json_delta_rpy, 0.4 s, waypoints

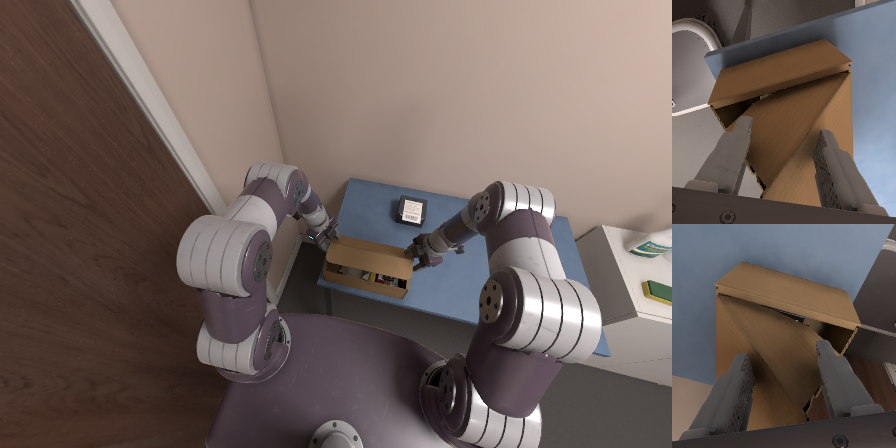R 452 -137 981, 6 26 -96, -90 -40 -17, 55. L 452 148 981, 7 -26 -96, 89 -41 17, 54. Base. Camera 12 18 1764, 55 14 -82, 24 -97 0

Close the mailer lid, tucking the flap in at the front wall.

{"right": {"position": {"x": -11.2, "y": -3.5, "z": -22.3}, "rotation": {"roll": -0.2, "pitch": 0.4, "yaw": 0.0}, "grip": 0.57}, "left": {"position": {"x": -10.3, "y": 3.1, "z": -21.1}, "rotation": {"roll": 0.0, "pitch": 0.1, "yaw": 0.1}, "grip": 0.57}, "base": {"forward": 0.1, "left": 0.0, "turn_left": 0.0}}
